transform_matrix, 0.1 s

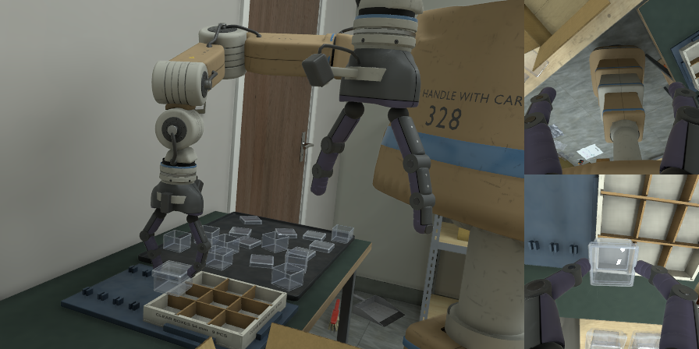R 383 -347 101, 0 0 -100, -61 79 0, 48, tips 0 -31 145, 0 33 146. L 345 40 312, 0 0 -100, 0 -100 0, 126, tips 0 75 146, 0 -74 147. Base. Camera 704 392 422, -54 -82 -19, -84 53 8
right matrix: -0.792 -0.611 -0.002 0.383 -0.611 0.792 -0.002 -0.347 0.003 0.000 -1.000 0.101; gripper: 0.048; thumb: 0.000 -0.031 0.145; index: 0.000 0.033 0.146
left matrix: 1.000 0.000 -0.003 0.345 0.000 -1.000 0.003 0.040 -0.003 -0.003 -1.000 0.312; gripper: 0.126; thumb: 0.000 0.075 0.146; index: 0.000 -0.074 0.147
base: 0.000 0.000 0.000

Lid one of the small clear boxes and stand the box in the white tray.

right matrix: -0.830 -0.557 0.005 0.388 -0.557 0.830 0.004 -0.336 -0.006 0.001 -1.000 0.104; gripper: 0.033; thumb: 0.000 -0.009 0.139; index: 0.000 0.000 0.135
left matrix: 1.000 0.000 -0.003 0.344 0.000 -1.000 0.004 0.039 -0.003 -0.004 -1.000 0.314
